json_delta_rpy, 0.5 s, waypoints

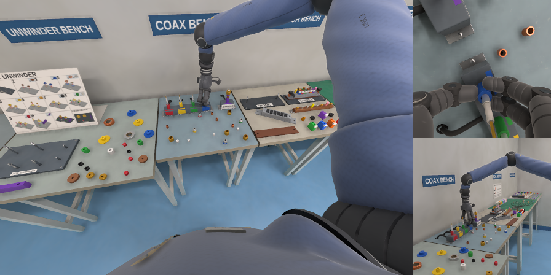R 838 -139 49, -8 5 -100, -89 45 10, 4, tips 0 -16 157, 15 9 159, -15 12 159. Base. Camera 131 -18 568, 63 -12 -77, -18 -98 0

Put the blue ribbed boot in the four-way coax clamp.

{"arm": {"position": {"x": -0.3, "y": 0.2, "z": -0.8}, "rotation": {"roll": -0.1, "pitch": 0.2, "yaw": 0.0}, "grip": 0.10, "thumb": {"thumb_x": 0.0, "thumb_y": -6.4, "thumb_z": -0.1}, "index": {"index_x": 0.0, "index_y": 5.2, "index_z": -0.5}, "middle": {"middle_x": 0.0, "middle_y": 5.5, "middle_z": -0.1}}, "base": {"forward": 0.0, "left": 0.1, "turn_left": 0.0}}
